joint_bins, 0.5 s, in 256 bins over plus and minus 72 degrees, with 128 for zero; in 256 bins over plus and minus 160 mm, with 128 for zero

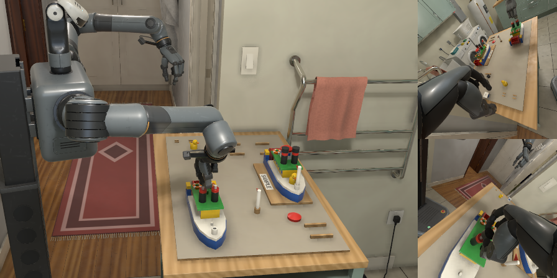R joints 72 119 -79 124 143 -61 -76, 401 -349 1020, 2 1 -100, 16 99 2, 10, tips 17 27 108, 25 63 109, 6 45 64, -14 42 57. L joints 114 106 -103 116 132 -61 -36, 499 296 1131, -2 0 -100, -50 87 1, 19, tips 16 -22 124, 26 -71 125, 6 -44 75, -13 -40 66. Torso joints 664. Base. Camera -42 -1426 1711, 35 84 -42, 93 -37 4

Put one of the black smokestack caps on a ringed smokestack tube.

127 128 127 129 127 130 126 19 128 128 128 128 128 128 128 128 129 128 128 130 128 128 128 128 128 128 128 52 128 128 128 128 128 128 128 128 128 128 128 128 128 128 128 128
